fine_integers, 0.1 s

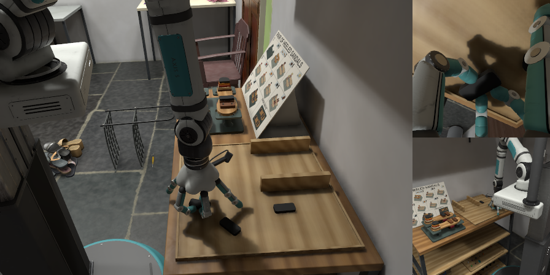R 394 -192 829, 0 0 -100, -51 -86 0, 27, tips 0 -21 132, 98 -32 141, 12 18 132, -12 18 132, -100 -32 139. Base. Camera 297 -762 1442, 17 81 -56, 97 -24 -4
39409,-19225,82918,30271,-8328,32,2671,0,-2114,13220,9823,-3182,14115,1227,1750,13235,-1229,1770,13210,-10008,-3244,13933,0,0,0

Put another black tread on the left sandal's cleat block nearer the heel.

39417,-19230,82906,30276,-8329,13,1194,0,-1902,13030,10238,-3305,13776,1131,1469,13108,-1093,1490,13031,-9491,-3074,14268,12,1,1
